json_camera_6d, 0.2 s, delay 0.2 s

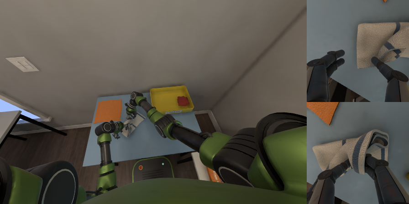R -189 137 927, -7 62 78, 67 -55 50, 6, tips 0 -19 145, 12 5 147, -12 3 146. L -256 252 840, 0 56 83, 69 -60 40, 63, tips 0 41 146, 12 -39 147, -12 -40 147. Base. Head -8 56. Camera 1698, 0 -56 -83
{"right": {"position": [-0.189, 0.137, 0.927], "rotation": [-0.742, -0.556, 0.376, 0.667, -0.551, 0.502], "gripper": 0.006, "thumb": [0.000, -0.019, 0.145], "index": [0.012, 0.005, 0.147], "middle": [-0.012, 0.003, 0.146]}, "left": {"position": [-0.256, 0.252, 0.840], "rotation": [-0.720, -0.576, 0.387, 0.694, -0.596, 0.405], "gripper": 0.063, "thumb": [0.000, 0.041, 0.146], "index": [0.012, -0.039, 0.147], "middle": [-0.012, -0.040, 0.147]}, "base": [0.000, 0.000, 0.000], "head": [-0.138, 0.978]}

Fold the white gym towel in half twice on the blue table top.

{"right": {"position": [-0.187, 0.140, 0.936], "rotation": [-0.741, -0.558, 0.372, 0.667, -0.552, 0.501], "gripper": 0.000, "thumb": [0.000, -0.007, 0.141], "index": [0.012, -0.006, 0.142], "middle": [-0.012, -0.005, 0.143]}, "left": {"position": [-0.256, 0.252, 0.841], "rotation": [-0.720, -0.576, 0.387, 0.694, -0.595, 0.405], "gripper": 0.064, "thumb": [0.000, 0.041, 0.146], "index": [0.012, -0.040, 0.147], "middle": [-0.012, -0.040, 0.147]}, "base": [0.000, 0.000, 0.000], "head": [-0.139, 0.978]}
